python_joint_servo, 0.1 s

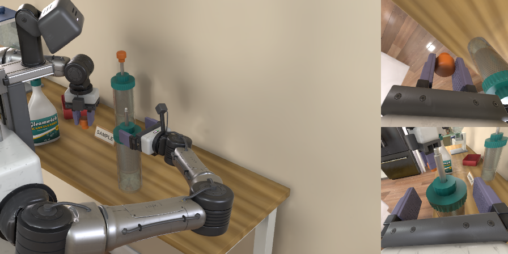R joints 78 13 -93 82 0 29 -103, 514 174 230, -15 99 -2, 99 15 0, 94. L joints 105 69 -104 119 94 -87 93, 437 350 214, 0 0 -100, 69 -72 0, 32. Torso joints 345. Base. Camera -242 -1008 1061, 55 67 -51, 78 -63 1
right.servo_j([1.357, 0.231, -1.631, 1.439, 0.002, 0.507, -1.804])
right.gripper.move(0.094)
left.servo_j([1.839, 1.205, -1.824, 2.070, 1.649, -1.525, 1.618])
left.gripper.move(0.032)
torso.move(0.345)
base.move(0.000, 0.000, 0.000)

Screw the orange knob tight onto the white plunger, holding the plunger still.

right.servo_j([1.381, 0.207, -1.610, 1.440, 0.015, 0.486, -1.786])
right.gripper.move(0.054)
left.servo_j([1.918, 1.081, -1.823, 2.015, 1.741, -1.554, 1.967])
left.gripper.move(0.000)
